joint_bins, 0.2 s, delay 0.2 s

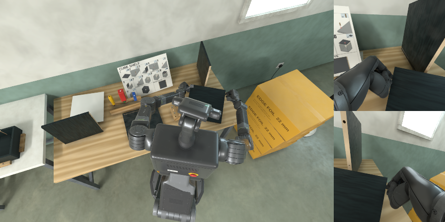R joints 29 28 -18 60 65 -22 -3, 651 -309 835, 44 43 -79, 90 -23 37, 0, tips 21 44 80, 17 50 125, 6 43 75, -10 40 66, -22 39 60. L joints 61 10 -89 53 5 -36 129, 674 2 836, 38 -52 -76, -88 -46 -12, 0, tips 21 -44 80, 17 -48 125, 6 -44 74, -10 -40 67, -22 -39 59. Torso joints 357. Base. Camera -281 24 2033, 50 10 -86, 16 -99 -2

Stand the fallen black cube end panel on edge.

128 129 130 133 121 123 136 0 128 128 128 128 128 128 128 128 128 128 128 128 128 128 128 131 130 129 134 132 124 125 0 128 128 128 128 128 128 128 128 128 128 128 128 128 128 128 128 128 128 128
